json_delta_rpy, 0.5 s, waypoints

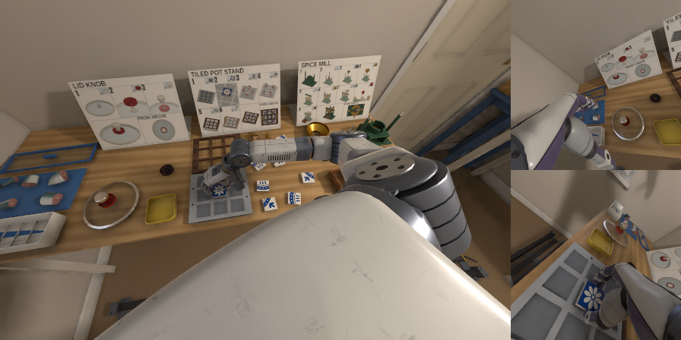R 440 -94 44, 0 0 -100, 43 90 0, 48, tips 15 15 125, 24 78 125, 7 78 125, -10 43 56, -22 42 51. L 522 275 448, 0 0 -100, -100 0 0, 96, tips 15 12 123, 21 -106 124, 4 -106 125, -13 -107 122, -28 -104 102. Base. Head -35 57. Camera 107 -40 661, 44 -31 -84, -57 -82 0

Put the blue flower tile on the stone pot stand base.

{"right": {"position": {"x": -1.6, "y": 1.1, "z": -10.0}, "grip": 0.35, "thumb": {"thumb_x": 0.9, "thumb_y": 12.3, "thumb_z": -1.3}, "index": {"index_x": -1.1, "index_y": -6.0, "index_z": -0.3}, "middle": {"middle_x": -0.2, "middle_y": -6.0, "middle_z": -1.2}, "ring": {"ring_x": -0.1, "ring_y": 0.3, "ring_z": -0.1}, "little": {"little_x": 0.4, "little_y": 0.0, "little_z": -0.1}}, "left": {"position": {"x": 1.2, "y": -0.3, "z": -0.7}}, "base": {"forward": -0.1, "left": -0.2, "turn_left": 0.0}}
